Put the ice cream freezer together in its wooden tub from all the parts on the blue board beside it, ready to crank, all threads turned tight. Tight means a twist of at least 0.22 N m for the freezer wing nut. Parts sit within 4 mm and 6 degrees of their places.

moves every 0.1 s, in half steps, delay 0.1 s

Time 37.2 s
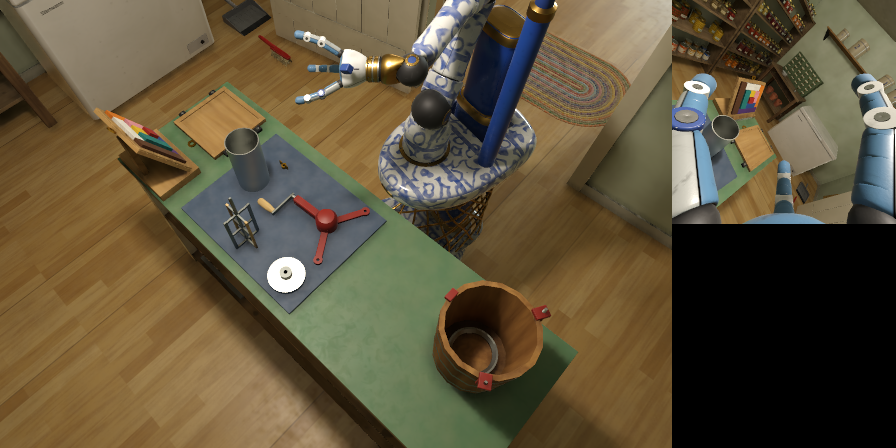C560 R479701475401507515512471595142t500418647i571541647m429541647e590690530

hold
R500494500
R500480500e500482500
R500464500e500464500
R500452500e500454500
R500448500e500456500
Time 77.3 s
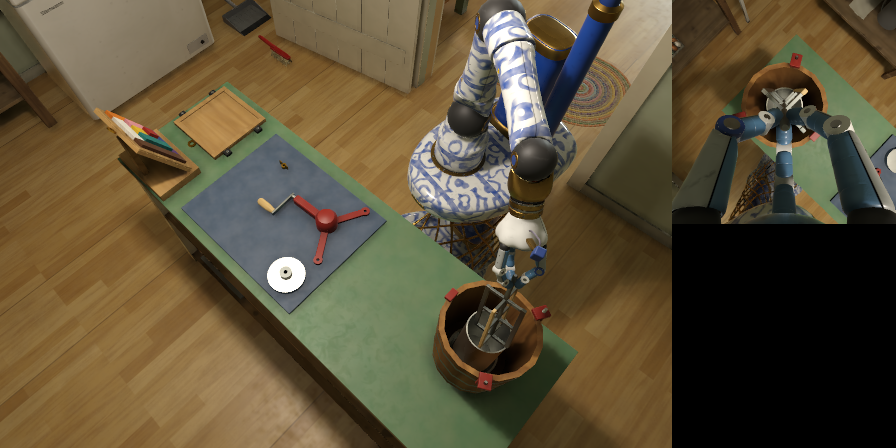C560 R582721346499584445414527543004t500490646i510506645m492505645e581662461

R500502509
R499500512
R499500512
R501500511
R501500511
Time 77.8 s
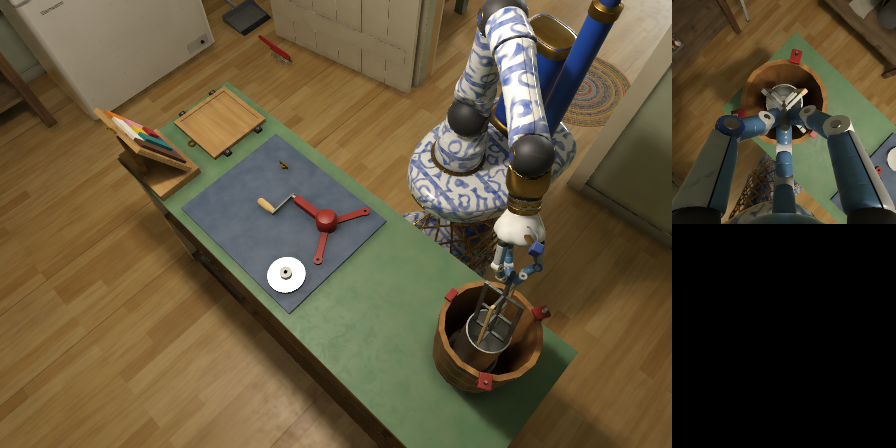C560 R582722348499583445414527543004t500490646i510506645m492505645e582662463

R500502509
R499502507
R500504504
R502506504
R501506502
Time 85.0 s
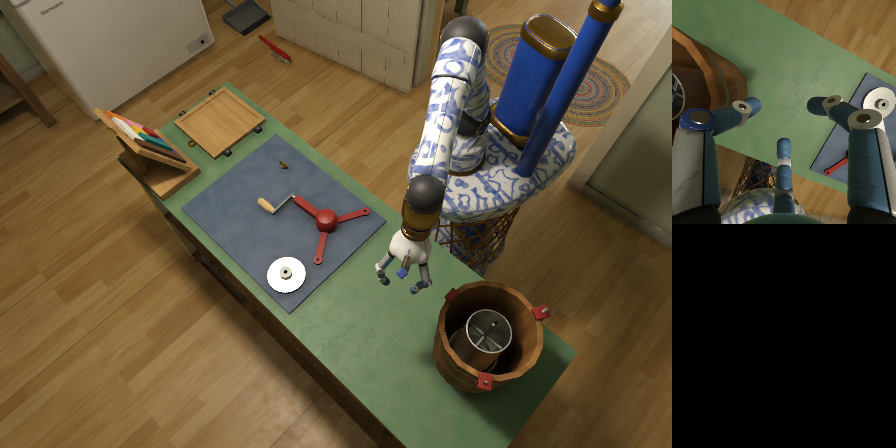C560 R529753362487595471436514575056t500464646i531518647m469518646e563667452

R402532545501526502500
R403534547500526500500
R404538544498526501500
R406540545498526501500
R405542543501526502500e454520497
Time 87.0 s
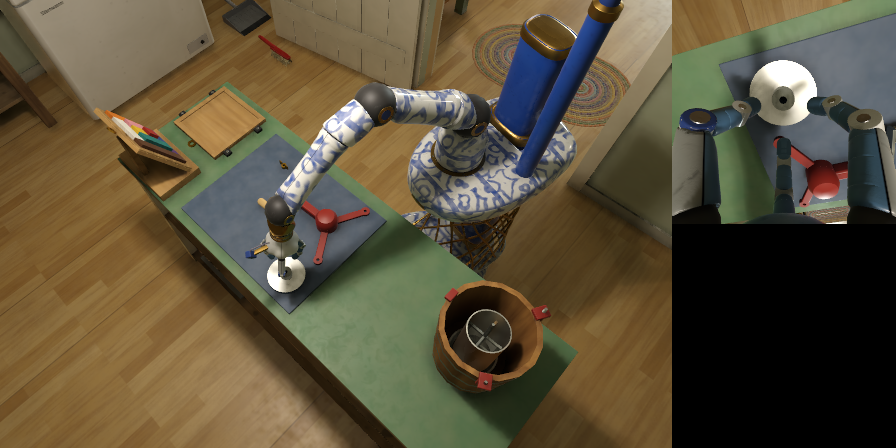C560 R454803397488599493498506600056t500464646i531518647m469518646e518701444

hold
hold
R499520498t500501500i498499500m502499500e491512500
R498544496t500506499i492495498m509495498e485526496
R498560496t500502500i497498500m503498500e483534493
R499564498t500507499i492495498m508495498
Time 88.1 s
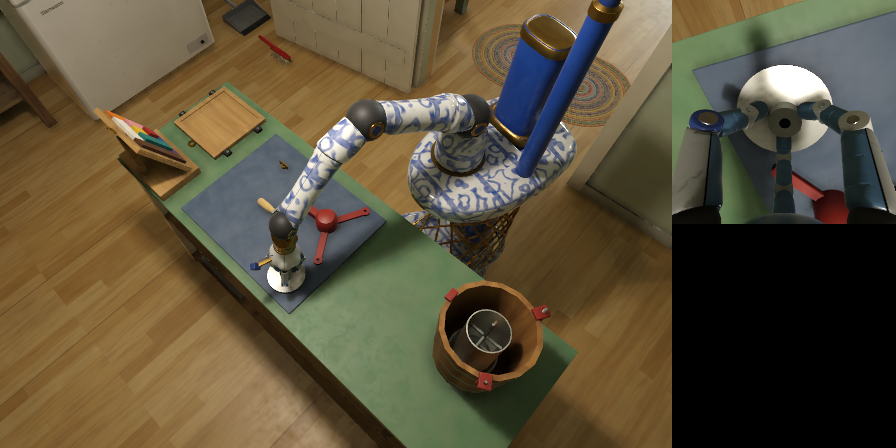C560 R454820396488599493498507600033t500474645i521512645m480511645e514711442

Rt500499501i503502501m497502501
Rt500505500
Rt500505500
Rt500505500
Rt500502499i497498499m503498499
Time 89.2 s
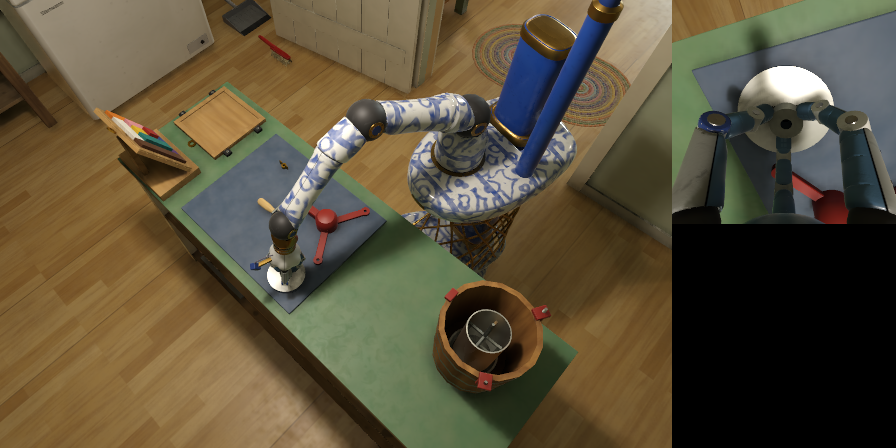C560 R454820396488599493498507600029t500479645i521511645m480511645e514711442

R506456499
R521442492
R536436483499498503500
R556428473496494506500
R568422470493488508500
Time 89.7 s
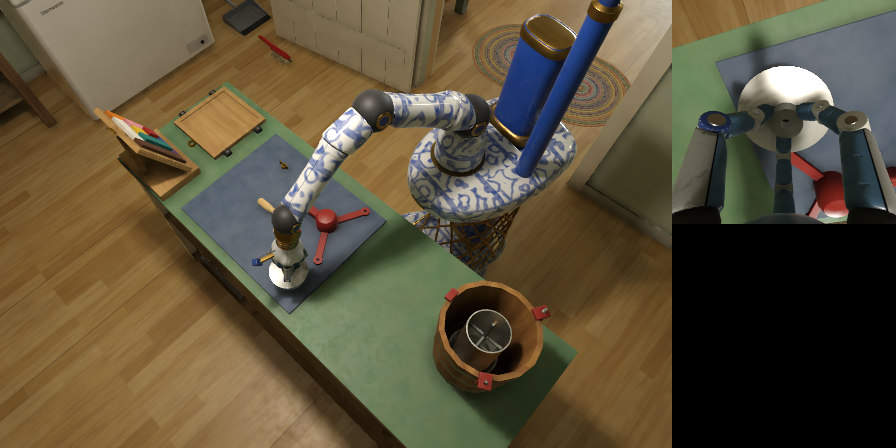C560 R458809395487599493497507600029t500479645i520512645m480511645e519702442

R576420468494482510500e558424519
R579422466494480510500
R581426466492480511500
R582428463491480509500
R582430463493478508500
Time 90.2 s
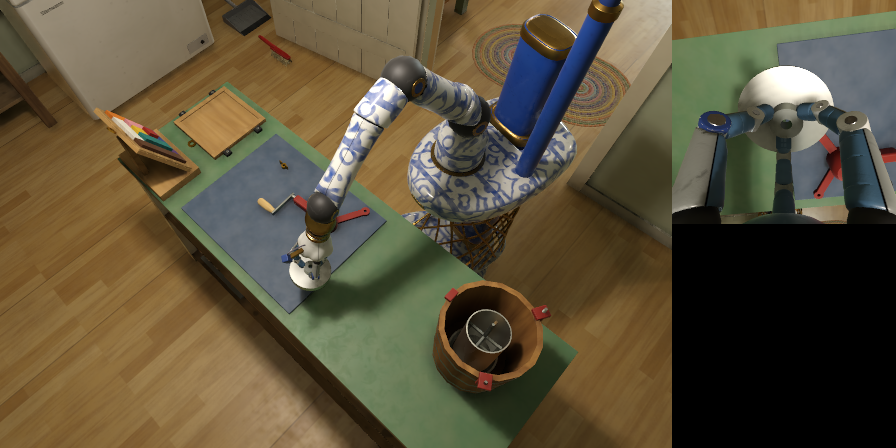C560 R477789386479596483482513597029t500479645i520512645m480511645e535682446

R582432463495478507500
R584434462495476504500
R586434461499476503500t500511495i485490492m516491492
R585436459502476499500
R587438459502476499500
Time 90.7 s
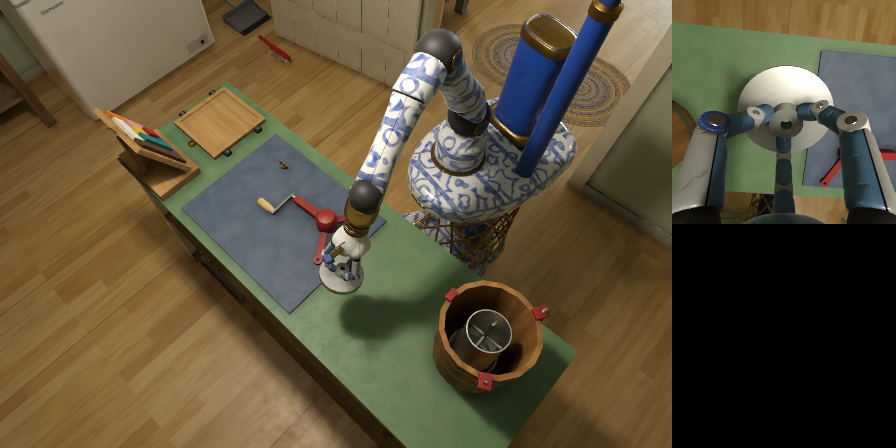C560 R499771375477594474461516591029t500479645i520512645m480511645e552671451

R588440458502476499500
R589444459502476499500
R590446457502476499500
R590448457501474497500
R592450456501474497500
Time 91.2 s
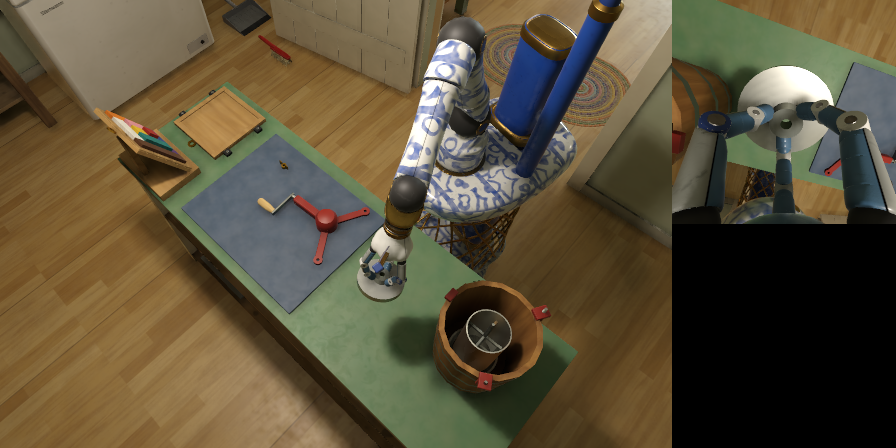C560 R523756364483594471442514580029t500479645i520511645m480511645e562667452

R592454456501476497500
R596458454505478497500e501506479
R597462453511478495500
R597470452513478494500
R598478451513478494500
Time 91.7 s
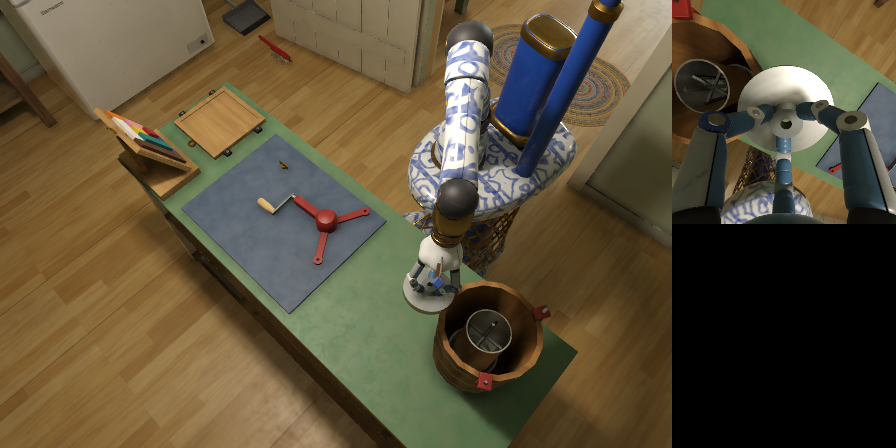C560 R548744352491596473427512567029t500479645i520511645m480511645e565668448

R601490452513480496500
R601506452512482497500
R590526457511484499500
R574540465511486499500
R549546477
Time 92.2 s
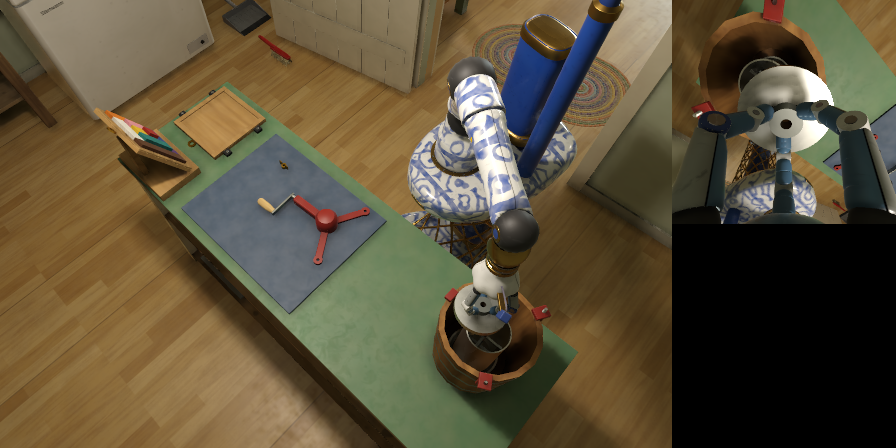C560 R574744340498599484416507554029t500479645i520511645m480511645e566676431

R525540488
R510522497
hold
R498500501
hold
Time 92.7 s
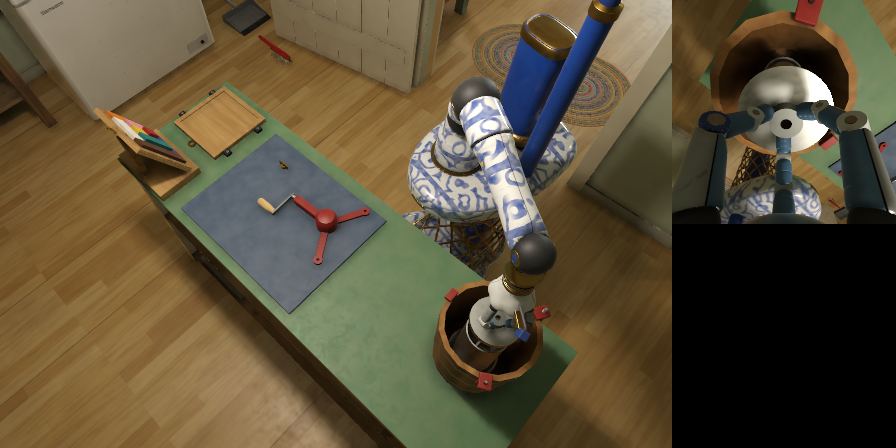C560 R582752337499599487415506552029t500479645i520511645m480511645e567680424

R500500500500498500500
R502510499502498499500
R502522499504500498500
R502524499504500498500
R500522500
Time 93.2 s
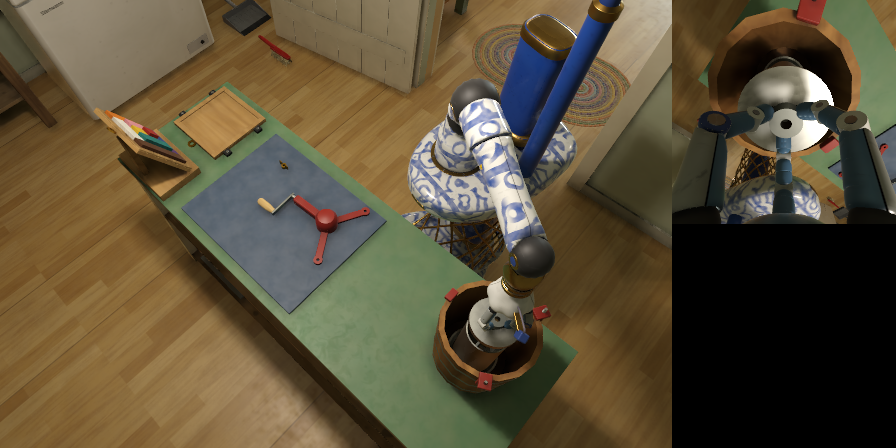C560 R582755336500599488414506551029t500479645i520511645m480511645e567681423

R501520502
R501520502
R500522500e490506494
R500526500
R498528501
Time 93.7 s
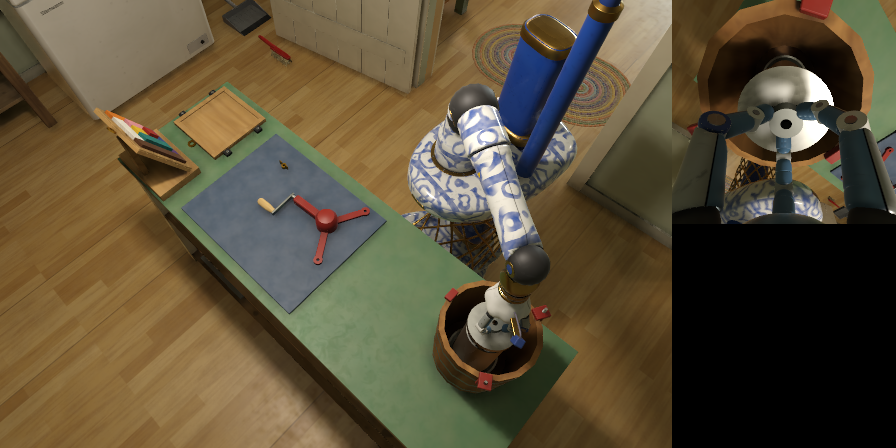C560 R582761336500599489414506551029t500479645i520511645m480511645e566682422

R500528500
R500524500
R498522501
R499520503
R501518502
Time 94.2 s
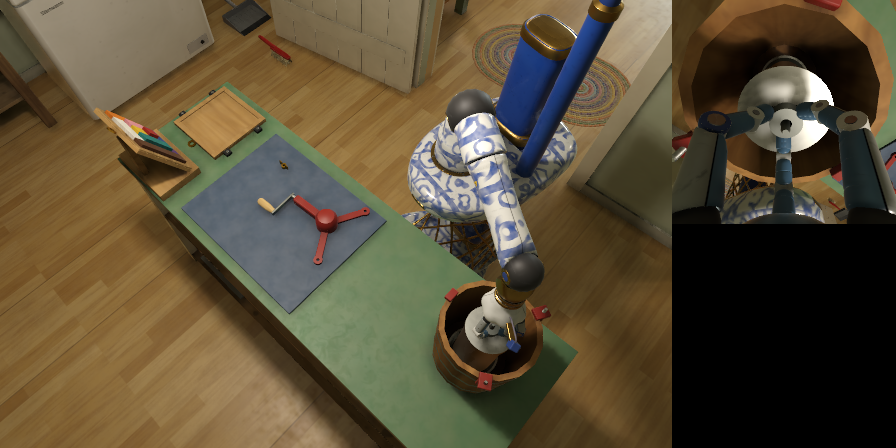C560 R582768336500599489414506551029t500479645i520511645m480511645e565684420

hold
R500504500
R500504500
hold
Rt500508497i488494495m511493495
Rt500503499i496498499m504498499
R500502500t500499500i501500500m499500500
Rt500499500i501500500m499501500
R500500500t500498500i501501500m499501500
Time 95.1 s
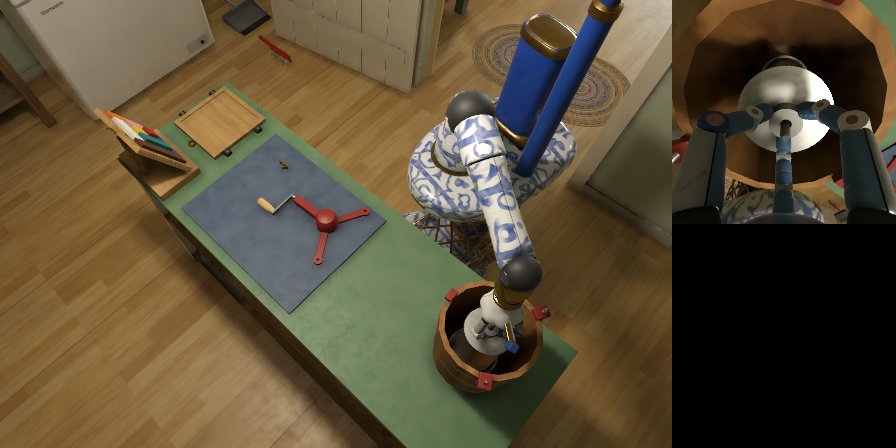C560 R582770336500599488414506551031t500478646i522512645m479512645e565684420

R501496502t500498500i501501500m498501500
Rt500493500i505503500m495503500
R501496502t500491501i507504501m493504501
Ri506504501
Rt500496501
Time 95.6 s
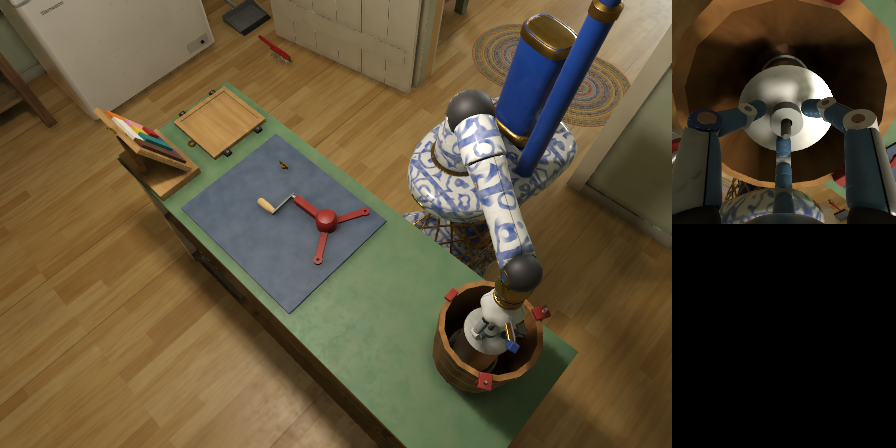C560 R582770337500599488414506551046t500469646i527515646m473515646e565684420

Rt500498500m499501500
R500496500
R500474500
R498448501t500497500i502502500m497502500
R494434505t500491500i507505500m492505500
R486432513t500486500i512507500m488507500
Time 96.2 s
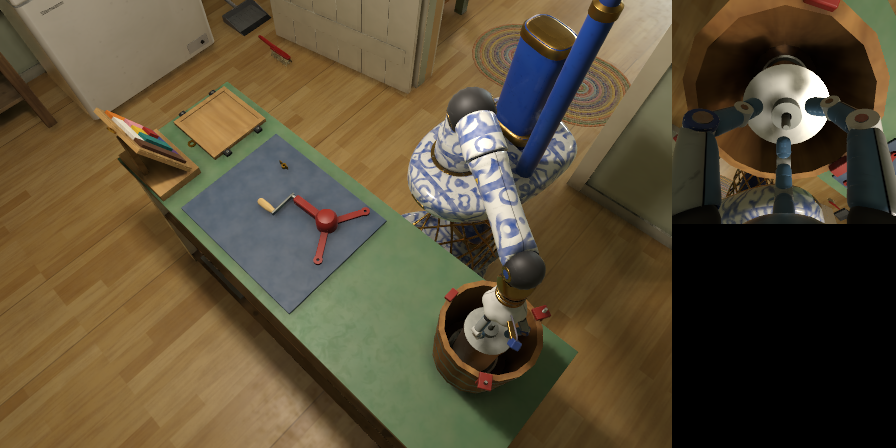C560 R582764337500599488414506551052t500466646i530517646m470517646e565682421

R469438533498502501500t500484500i514508500m486508500
R449450555494502501500
R433464572490502503500m494504500
R425478580487504504500e504450605
R424490583487504504500
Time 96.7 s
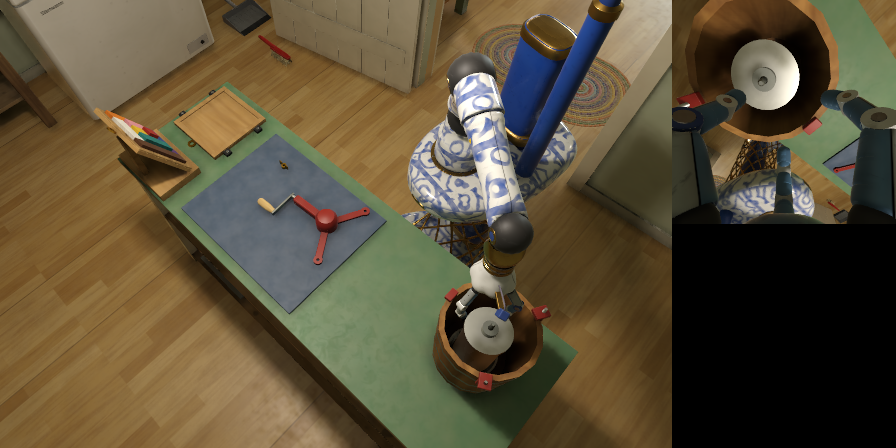C560 R572750347499599483415508551088t500447646i545526646m455526646e565672437

R425496585487504506500
R425502585490506507500
R425508585493506508500
R423512581495506509500
R422516582500506509500
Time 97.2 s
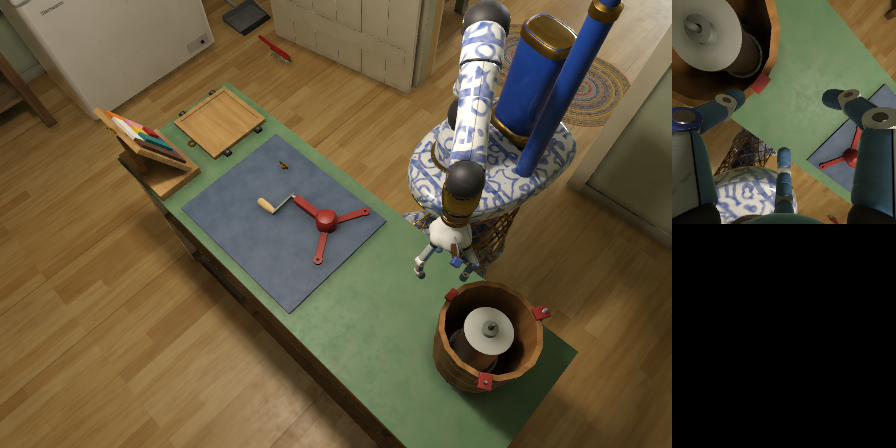C560 R552749369492596472416509554089t500447646i545526646m454527646e575663461

R423518581503506507500
R425522580505506506500
R425524580506506508500
R427528579506506508500
R427530579508508507500
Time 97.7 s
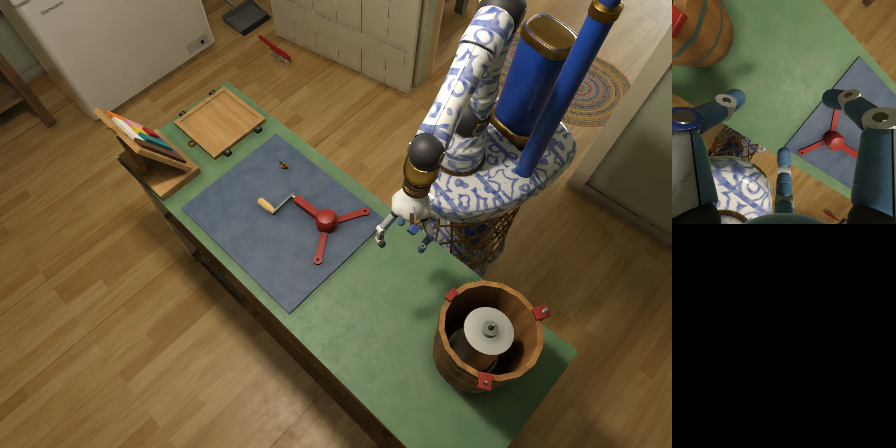C560 R531755390484595473419503558089t500447646i545526646m454527646e583662468

R427534579508508507500
R428538577507506505500
R430542576507506505500
R429544574507506501500
R429548574509506496500
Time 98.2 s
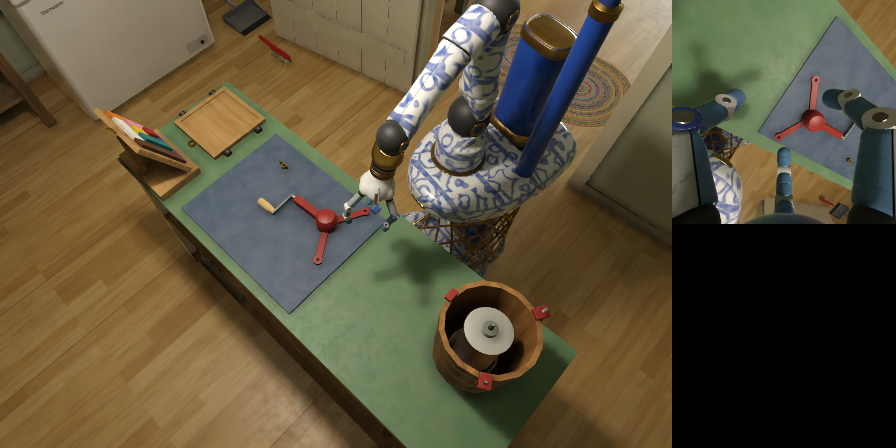C560 R512764411478596480422496563089t500447646i545526646m454527646e579662469

R430554571508504494500
R433558568505504493500
R436562566503504492500
R440568564502504490500
R448572554500502491500
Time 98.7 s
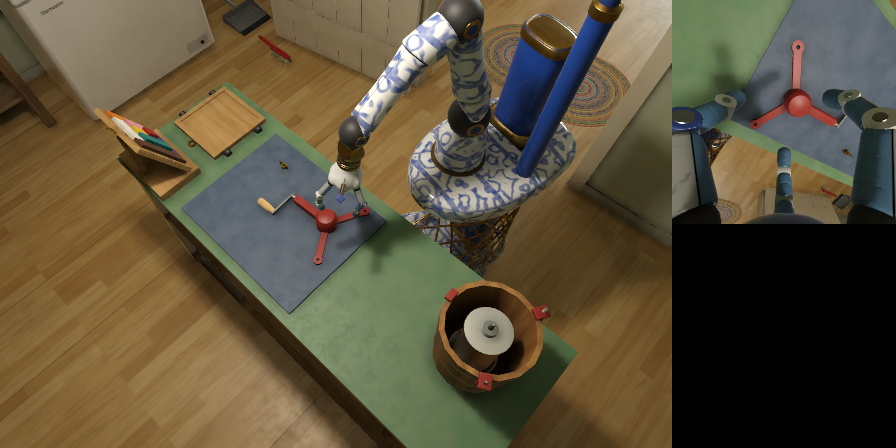C560 R494779430484598485425498566089t500447646i545526646m454527646e560665467

R457572545498502492500
R472562529e435530513
R485546516e458522509
R496524506
hold
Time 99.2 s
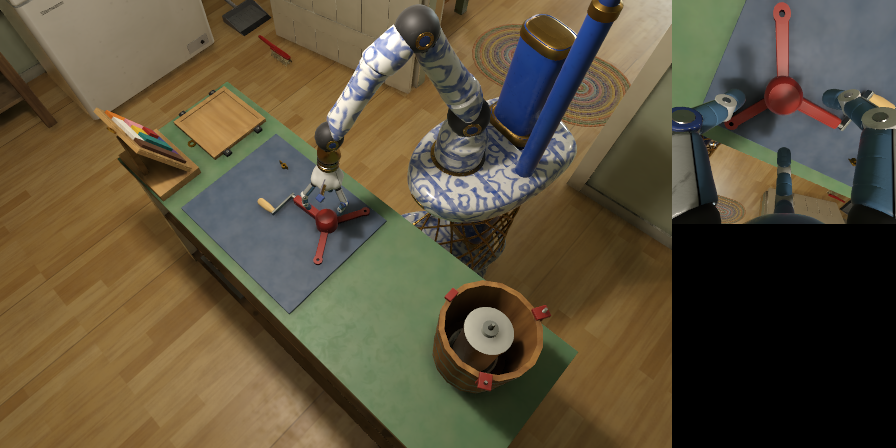C560 R485796441490598485426503567089t500447646i545526646m454527646e541673470

hold
hold
R496520497t500503500i497498500m503498500
R494544496t500507500i491495500m509495500
R494560496t500503500i496498500m504498500
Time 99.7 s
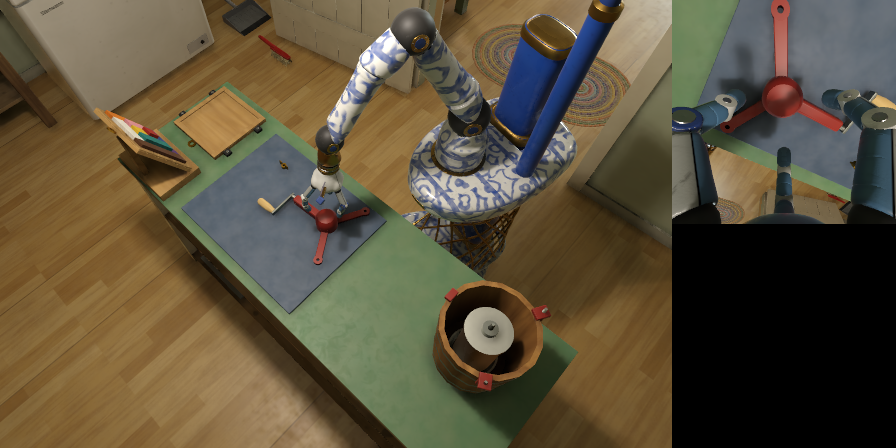C560 R484800441489598485426502567086t500449646i544525646m456526646e539674470

R495568498t500499500i502501500m499501500
R497568499m496502500
R500564500500500500500t500503500i498499500m502498500
R502552499i494496500m506496500
R502540499t500515498i481489497m519489497
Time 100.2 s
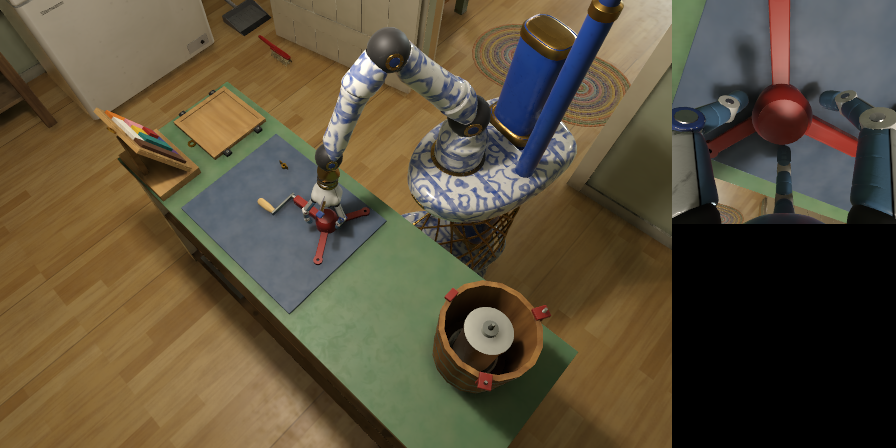C560 R483817440490598485426503567080t500452647i541524646m458524646e527684467

R500520500t500501500i499499500m502499500
R500506500t500499501m496502501
Rt500496501i506503501m494503501
Rt500503500i498499500m502499500
Rt500505500i496498500
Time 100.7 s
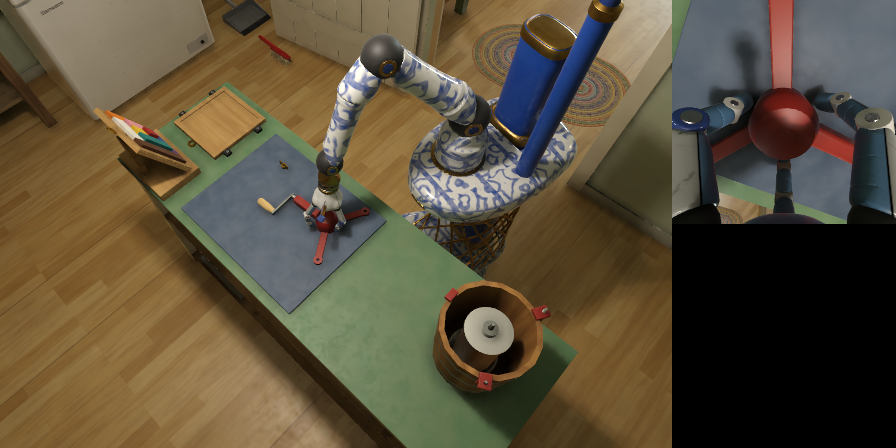C560 R483821440490598485426502567074t500455647i539522647m461522647e523687466

Rt500505500m505498500
Rt500505500i496498500m504498500
Rt500500499i499500500m504497500
Rt500507498i492495498m508495498
Rt500519495i477487492m522487492
Rt500531489i464479482m535480482
Rt500533487i462478480m538479479
R501498502
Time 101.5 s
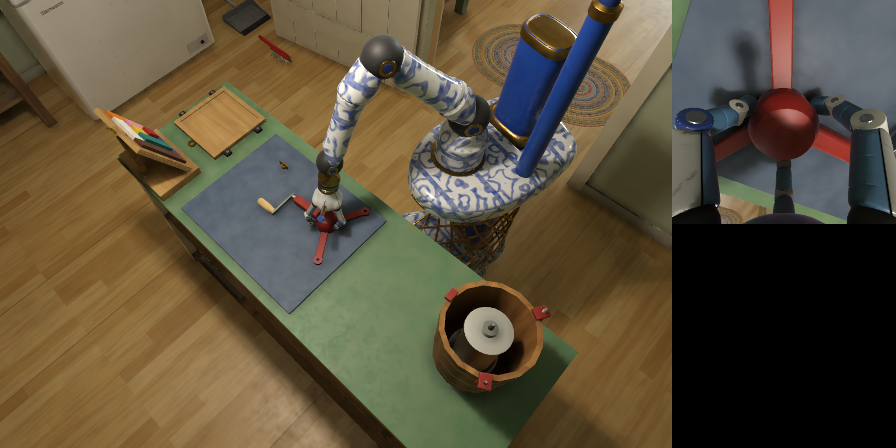C560 R483821440490598485426502567060t500461646i533520646m467519646e523687466

hold
Ri464477480m537478480
Rt500531488
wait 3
R500496500
hold
hold
R502476499
R505454496
R515438484
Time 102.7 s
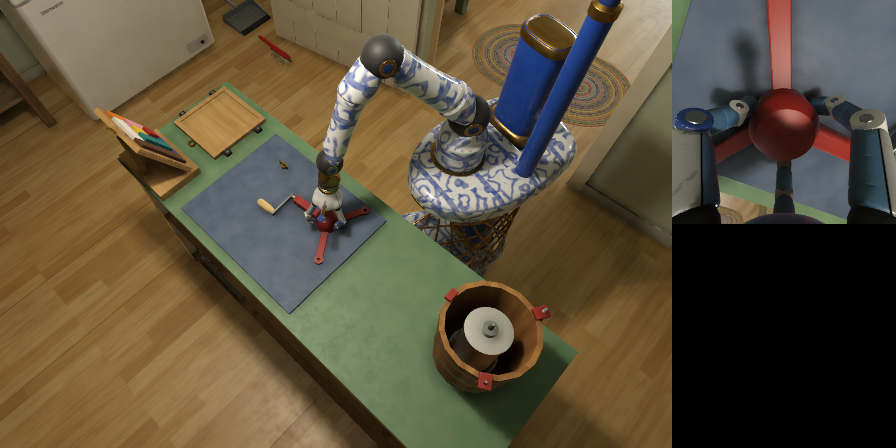C560 R483820440490598485426503567060t500462646i533520646m468519646e524686467

R528426471
R544420457
R555418447
R558418441
R559420438
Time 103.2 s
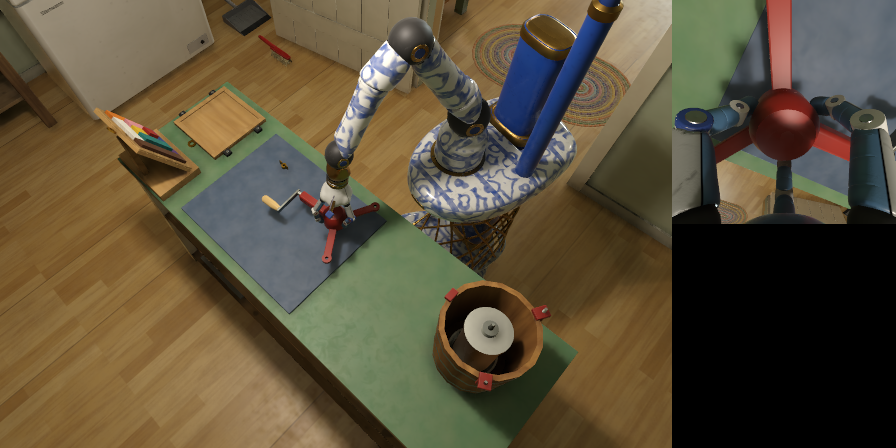C560 R492802431490598485426503567060t500462646i532520646m468519646e540674464

R561422438503502501500i464476480
R562422435
R564426434
R566426433
R566428433500502500500
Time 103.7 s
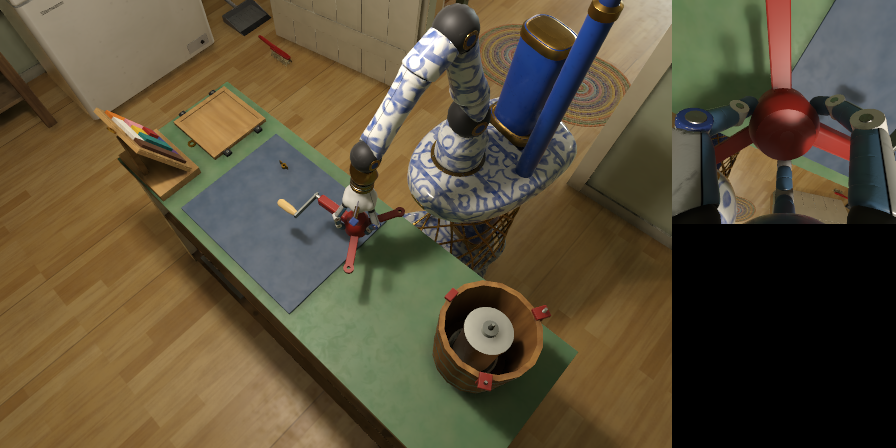C560 R508782414490598486426502567060t500462646i533520646m468519646e561665461

R565430431
R567432430
R567434428
R567436428499502503500
R567438428
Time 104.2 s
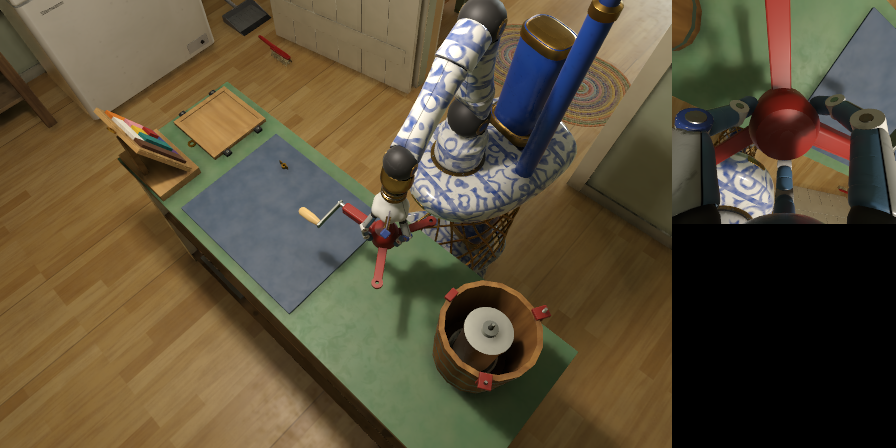C560 R526765396490598486427503568060t500462646i533519646m468519646e573663463

R570440429
R571444426500502500500
R573448425
R572450423
R574452423
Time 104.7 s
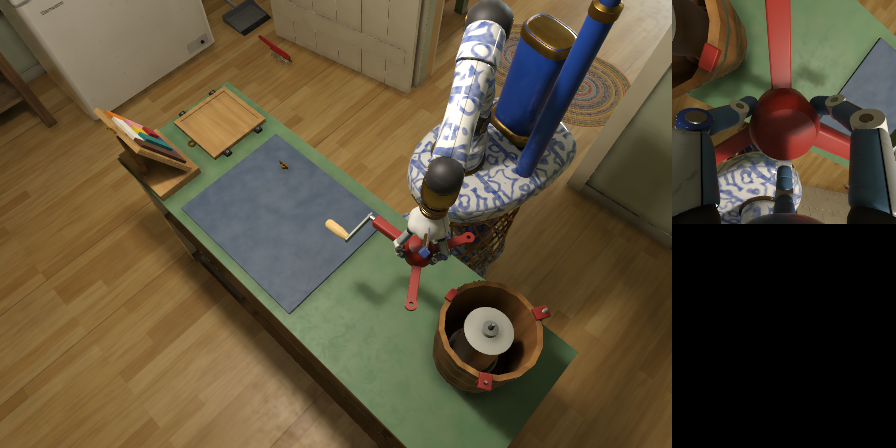C560 R544751377490598486428503570060t500462646i533519646m468519646e575663459

R576458423
R576466423501502502500e483518442
R577472421
R578484418
R579498420
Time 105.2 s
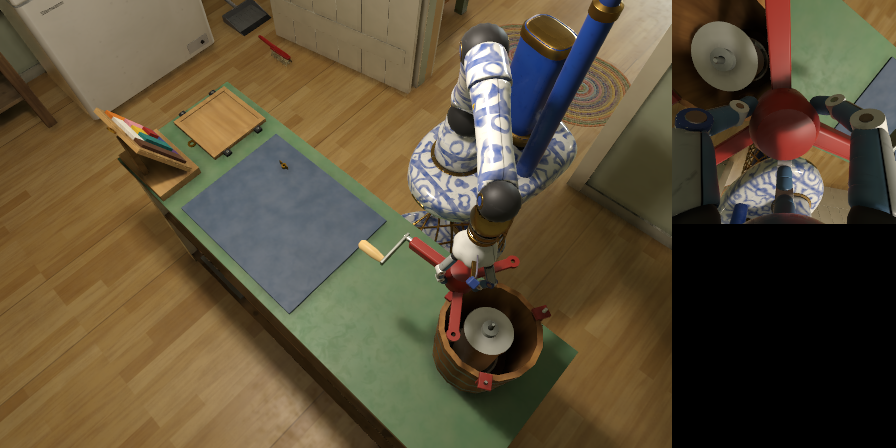C560 R564742356490599486429502571060t500462646i533519646m468519646e571667445

R570516429498500501500
R558532441
R539540461i464476479m536477479
R520538482
R506522495
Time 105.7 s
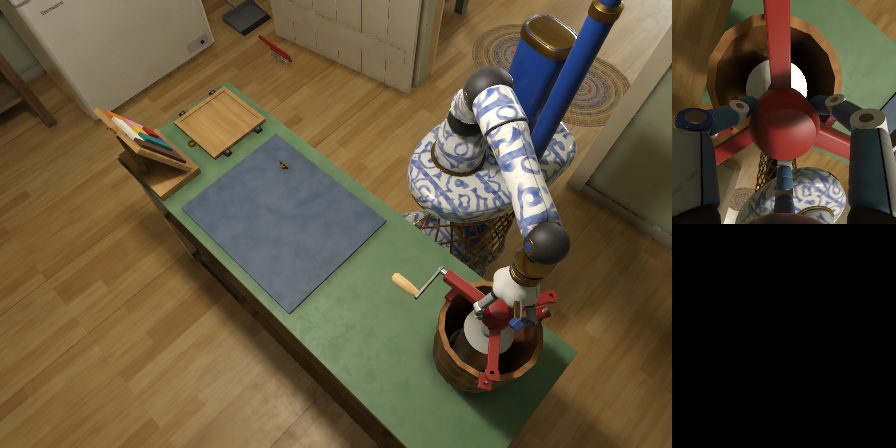C560 R581748338490599486429503571060t500462646i533519646m468519646e573677427

R501504502
hold
hold
hold
R499494503502500504500
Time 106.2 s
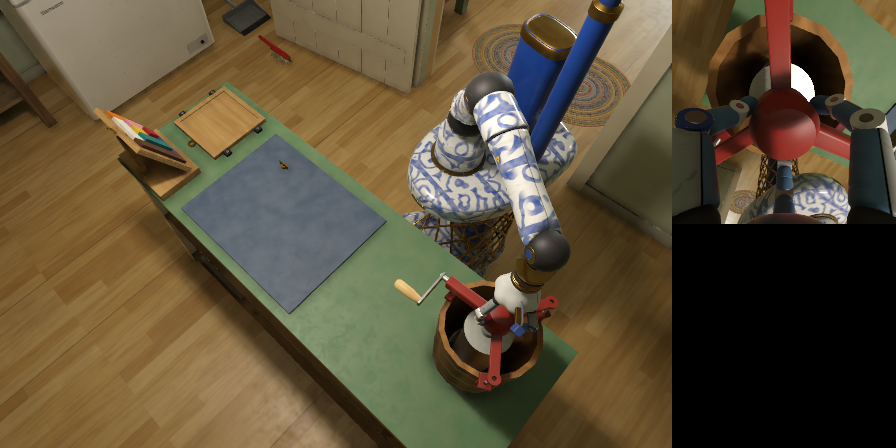C560 R582752337490598485429503571060t500462646i533519646m468519646e573677425

R499496503
R498502501502502504500
R498504501
R498506501502502504500
R498506501502504504500
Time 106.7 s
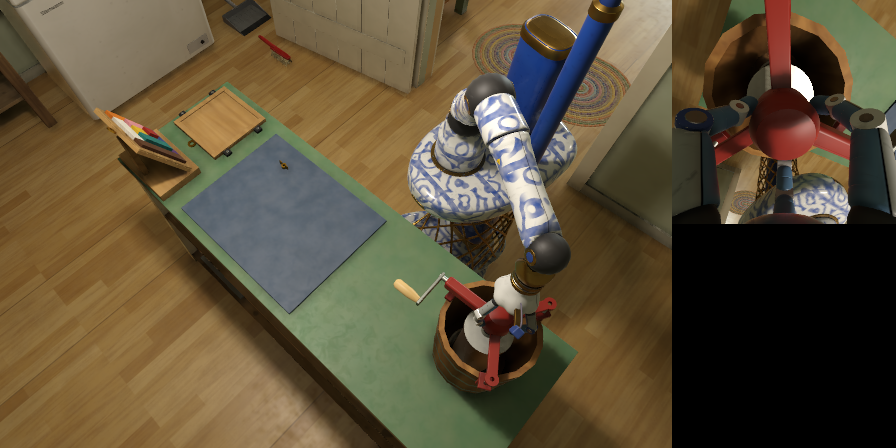C560 R582753337488598486430502571060t500462646i533519646m468519646e574678425

R498506501m535476480
R498506501501502502500
R499506503501502502500
R501506502
R501506502
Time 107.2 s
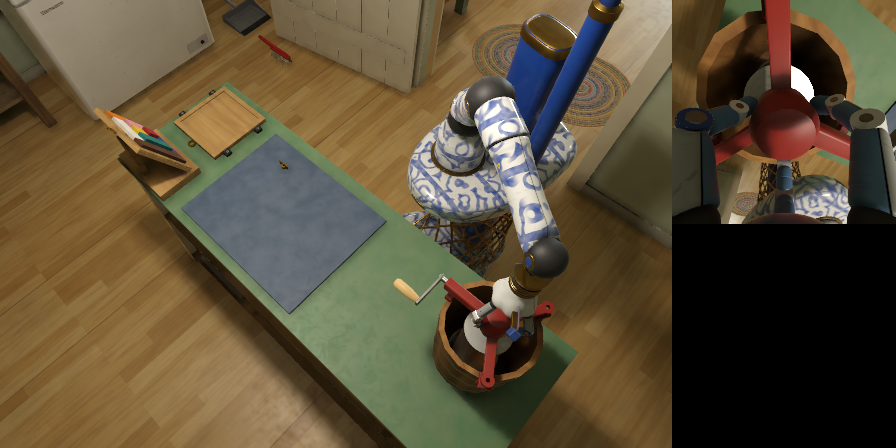C560 R581756337487598487432501573060t500462646i533519646m468519646e574679424

R501506502
R499504503
R499504503
R499504503
R501506502
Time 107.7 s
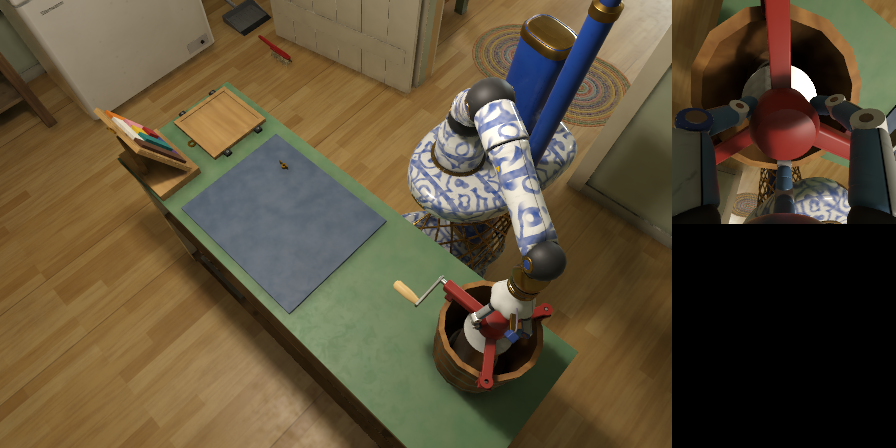C560 R581759337487598487432501573060t500462646i533519646m468519646e574679423

R501506502
R499506503
R499506503
R499504503
R501502502
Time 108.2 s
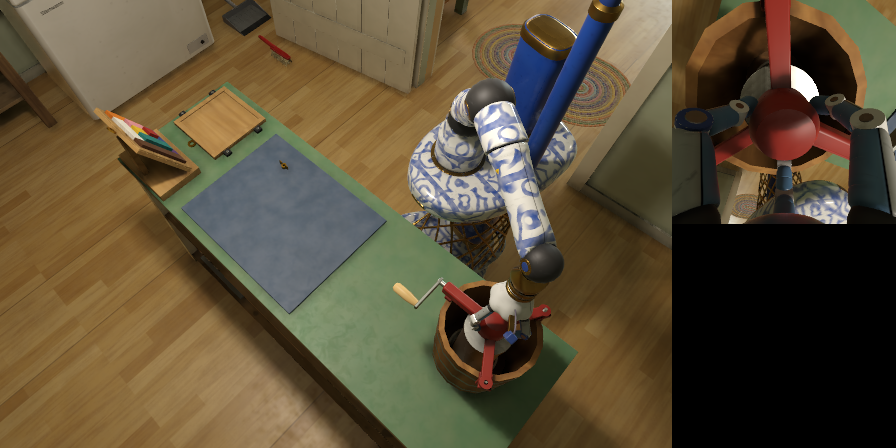C560 R581762337487598487432501573060t500462646i533519646m468519646e574679423

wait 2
R501506502t500516496i480487493m519487493
R499504503t500501500i499500500m500500501
R501502502t500499500i501500500m499500500
Rt500499500i501501500m499501500
R501498502t500499500i501501500m499501500
R501496502500500500500t500498500i501501500m498501500
Rt500492500i507504500m492505500
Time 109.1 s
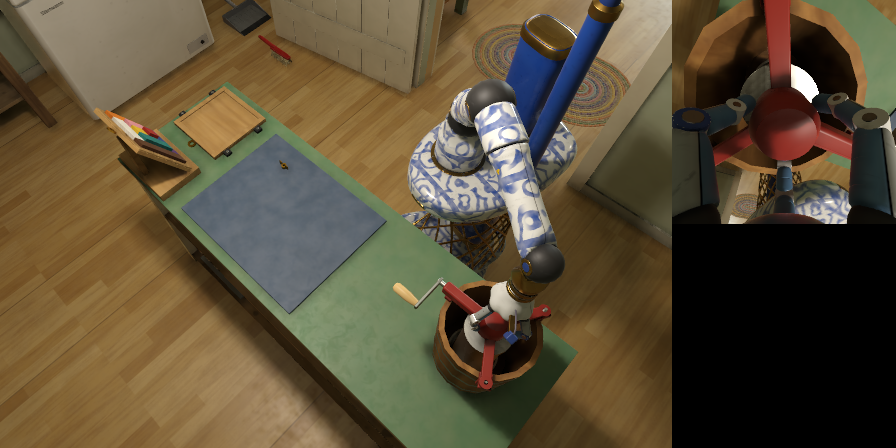C560 R581762337487598487432500573066t500458646i536520647m466520646e574680422

Rt500490500i508505500m491505500
Rt500494500i506504500
hold
hold
Rm499500500
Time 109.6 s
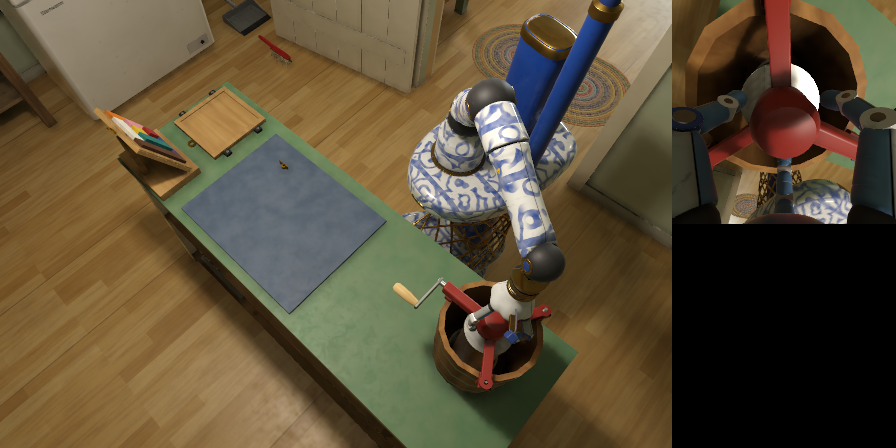C560 R581762337487598487432501573084t500450646i544525647m457525646e574679423

hold
R500500500
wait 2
R498474501
R498446501t500503500i498499500m502498500
R497432504t500509500i493496500m507496500
R493434508t500512500i490494500m510494500
R475442527t500512500i490494500m510494500
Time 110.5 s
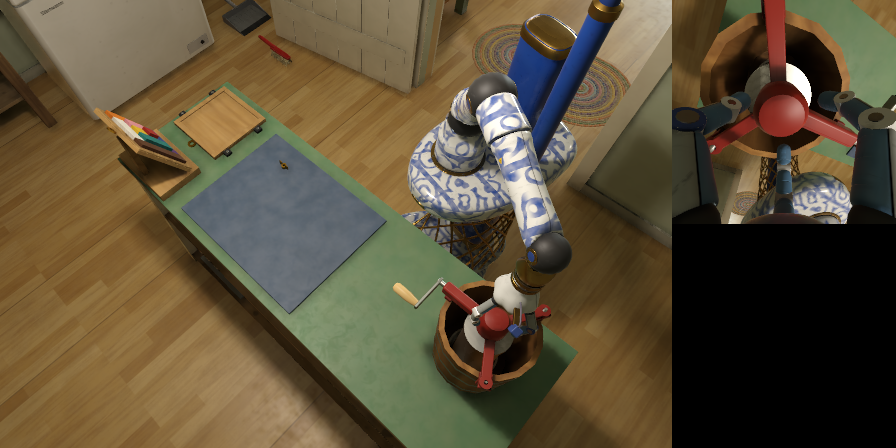C560 R581749338487598487432501573070t500458646i538522647m463521647e575677426

R456452552499498498500t500511500i490494500m510494500e483466561
R440464573496496495500t500502500i496498499m504498499e482456586
R429476583494494496500t500512497i484491495m516491495
R427486588494492496500t500503500i497498500m503498500
R425492589495492498500t500501501i500500501m499501501
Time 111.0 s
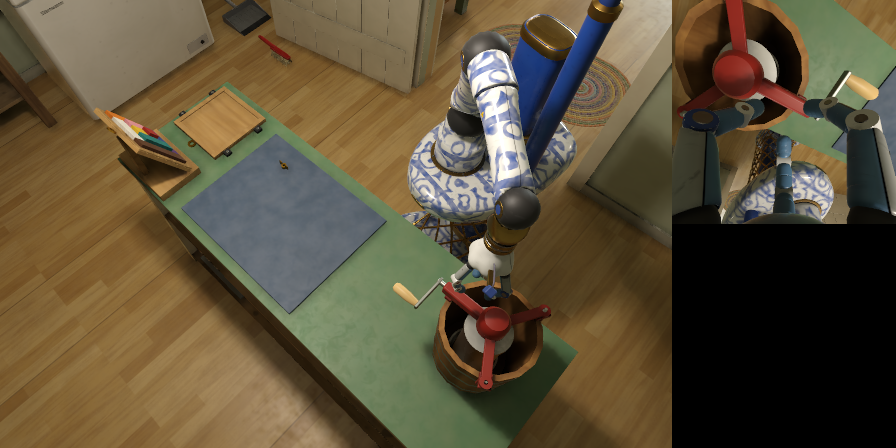C560 R567741354490598482429505570040t500471645i524514644m476513644e572668443

R425496589496492500500t500509498i489494497m511494497
R427500588495492503500t500500501i501500501m499501501
R427506588495492504500
R427508588498494505500
R427510588499494507500i503502501
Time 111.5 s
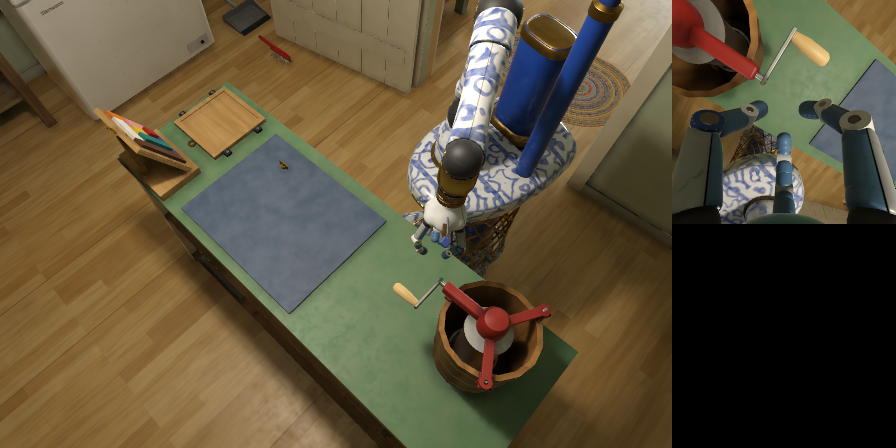C560 R548741377490596476424508564040t500471647i524514646m476514646e581662465

R428514586500492509500
R429516587503492512500
R428518586506492513500
R428520586508492512500
R428522586510492511500
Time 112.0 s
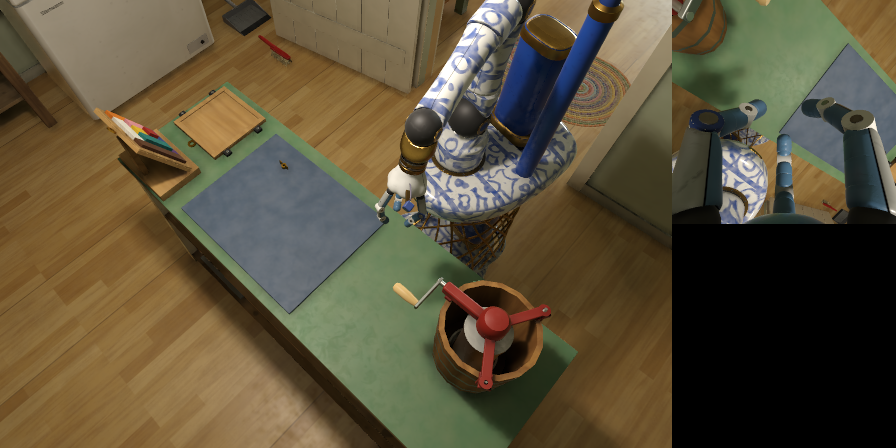C560 R529745400483595475419501559043t500470647i526515647m474515646e589662475

R427524584511494510500
R429526583511494510500
R429528583511492510500
R430530585513492509500
R429532583513492509500
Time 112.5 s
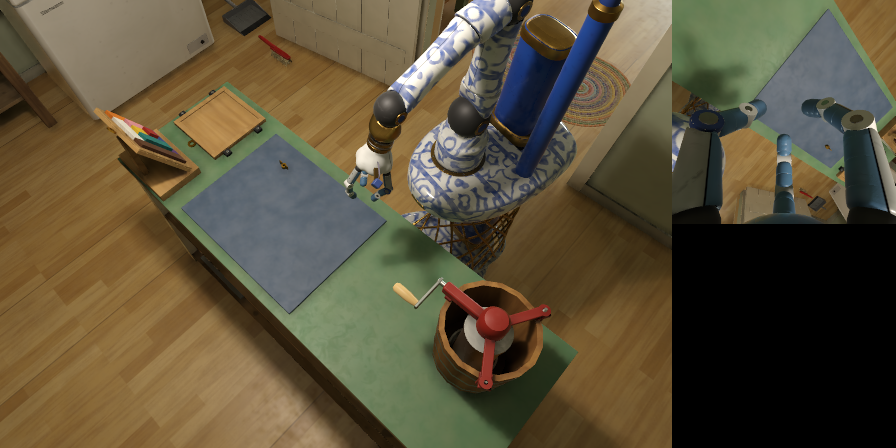C560 R510752423476596482416489552043t500470647i526515647m474515646e588662476

R429536583512492507500
R431538582512494507500
R430538580512494507500
R430542580512492507500
R432544579513492505500
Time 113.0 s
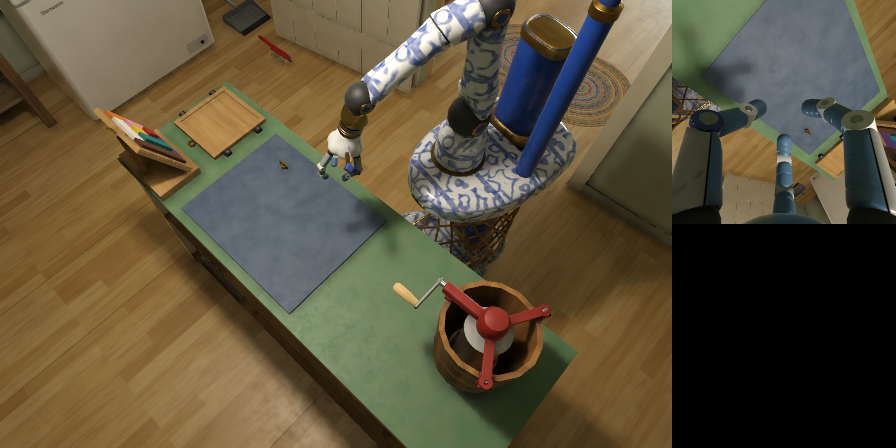C560 R491762445472595490413479545043t500470647i526515647m474515646e578662473

R431546578513492498500
R431548578511492495500
R431552578509492491500
R432556575508492489500
R433560574507492488500
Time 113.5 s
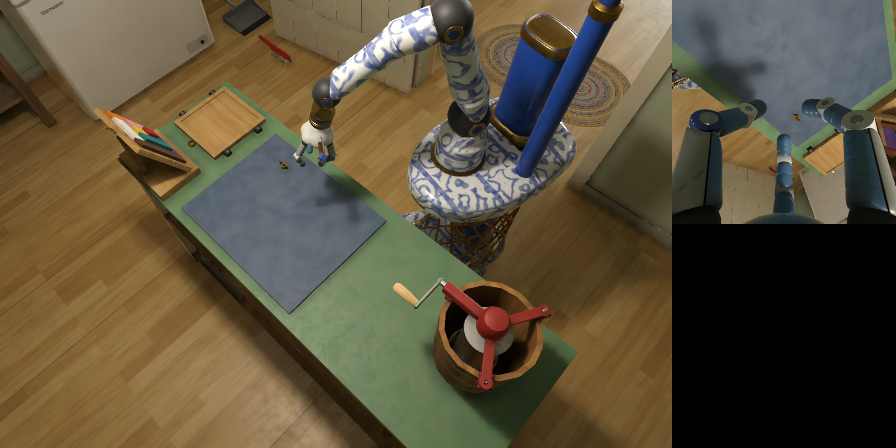C560 R474775466477597497409480536043t500470647i526515647m474515646e558666468

R435562573507492486500
R436566570504494485500
R437570568504494485500
R440576564502492486500
R444580560502492486500
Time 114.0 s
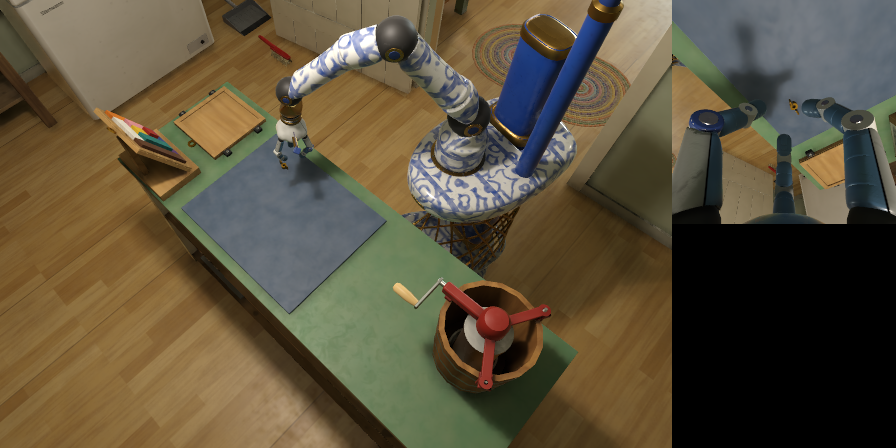C560 R458792485492600500405492529043t500470647i526515647m474515646e531680472

R453582551501494488500
R463580542500496491500
R474566528
R485550514
R493526503
